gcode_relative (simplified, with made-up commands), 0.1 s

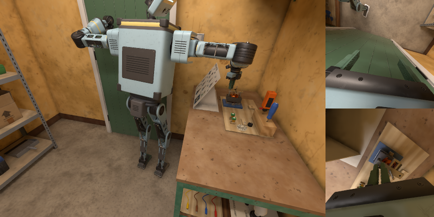R 253 -560 155, 3 -1 -100, 84 -54 3, 8. L 191 515 368, 1 0 -100, -26 96 0, 110. Base. Camera -931 -560 602, 77 37 -52, 45 -90 1

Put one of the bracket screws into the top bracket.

T1 G91 G1 X0.1 Y0.2 Z-0.4 A0.0 B0.0 C0.0 S0.4
